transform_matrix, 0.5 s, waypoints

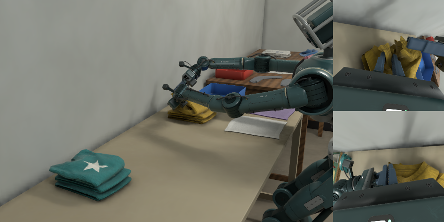R 740 -57 132, 47 63 -62, 38 -78 -49, 3. L 723 -36 72, 46 -71 -53, -47 -70 54, 20. Base. Camera -105 1815 676, 41 -86 -30, -90 -43 0
right matrix: 0.792 0.385 0.474 0.740 0.005 -0.780 0.625 -0.057 0.611 -0.493 -0.620 0.132; gripper: 0.003
left matrix: 0.752 -0.470 0.461 0.723 -0.001 -0.701 -0.713 -0.036 0.659 0.536 -0.527 0.072; gripper: 0.020
base: 0.000 0.000 0.000

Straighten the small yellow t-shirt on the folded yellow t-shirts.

right matrix: 0.791 0.386 0.474 0.740 0.008 -0.781 0.624 -0.057 0.611 -0.490 -0.621 0.133; gripper: 0.002
left matrix: 0.756 -0.468 0.458 0.717 -0.001 -0.700 -0.715 -0.010 0.655 0.540 -0.529 0.101; gripper: 0.023
